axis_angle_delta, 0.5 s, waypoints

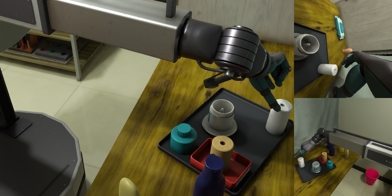R 856 219 143, 58 17 -80, -27 96 0, 68, tips 14 6 122, 24 89 123, 7 89 123, -8 31 78, -19 32 71. Base. Camera 908 -462 651, -38 66 -65, 87 50 0

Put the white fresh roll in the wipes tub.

position: 1.6 3.9 -1.5; rotation: 0.08 0.10 0.99 1.5; gripper: 6.8; thumb: 0.0 0.0 0.0; index: 0.0 0.0 0.0; middle: 0.0 0.0 0.0; ring: 0.0 0.0 -0.1; little: 0.1 0.0 0.0
base: 0.0 0.0 0.0
